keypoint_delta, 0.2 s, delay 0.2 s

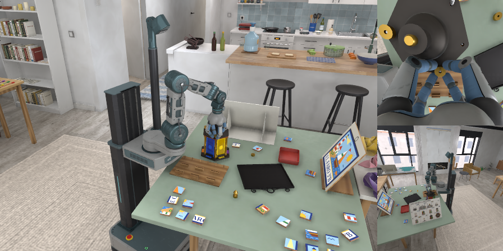R 162 825 1499, 1 99 10, 31 10 -95, 24, tips 0 -21 157, 21 0 158, 0 21 157, -22 0 157. Base. Camera 1801, 0 45 89, 100 0 0

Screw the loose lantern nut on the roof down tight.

R500500501496499507503501491t500495500i505500500m500504500r495500500 B500500500
